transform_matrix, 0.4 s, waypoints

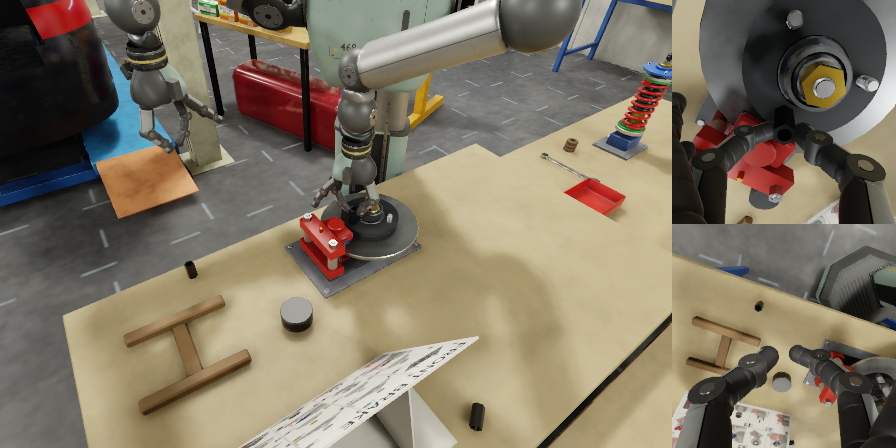R 414 -359 313, -1 0 -100, -91 41 0, 8, tips 0 -14 145, 23 102 129, 0 12 147, -23 102 130. L 340 -11 133, 1 1 -100, 28 96 1, 13, tips 0 16 144, 23 -86 141, 0 -14 145, -23 -87 141. Base. Camera 1030 42 707, -74 -10 -67, -14 99 1
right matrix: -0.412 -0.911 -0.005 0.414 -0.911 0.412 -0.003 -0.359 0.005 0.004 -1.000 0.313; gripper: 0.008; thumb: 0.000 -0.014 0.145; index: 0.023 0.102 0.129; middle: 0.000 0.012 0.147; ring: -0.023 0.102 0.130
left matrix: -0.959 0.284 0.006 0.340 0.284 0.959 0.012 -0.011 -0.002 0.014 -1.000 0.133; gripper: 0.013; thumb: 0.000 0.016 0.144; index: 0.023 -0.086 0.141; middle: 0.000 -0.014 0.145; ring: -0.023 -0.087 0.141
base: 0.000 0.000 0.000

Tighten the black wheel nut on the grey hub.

right matrix: -0.412 -0.911 -0.005 0.413 -0.911 0.412 -0.003 -0.360 0.005 0.003 -1.000 0.313; gripper: 0.009; middle: 0.000 0.013 0.147
left matrix: -0.440 0.898 0.008 0.340 0.898 0.440 0.014 -0.010 0.009 0.013 -1.000 0.133; gripper: 0.000; thumb: 0.000 -0.004 0.134; index: 0.023 -0.079 0.145; middle: 0.000 0.016 0.129; ring: -0.023 -0.080 0.145
